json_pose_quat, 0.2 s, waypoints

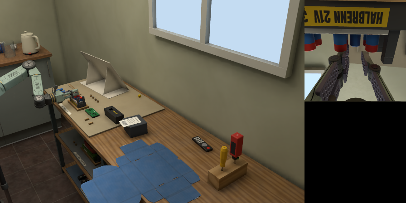R 665 -335 107, 96 -29 0, 29 96 -2, 23. Base. Camera -481 -1953 980, 69 56 -45, 62 -79 -3
{"arm": {"position": [0.665, -0.335, 0.107], "rotation": [0.698, 0.098, 0.701, -0.108], "gripper": 0.023}, "base": [0.000, 0.000, 0.000]}

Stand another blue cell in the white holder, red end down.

{"arm": {"position": [0.672, -0.317, 0.141], "rotation": [0.645, 0.107, 0.751, -0.098], "gripper": 0.026}, "base": [0.001, 0.000, 0.000]}
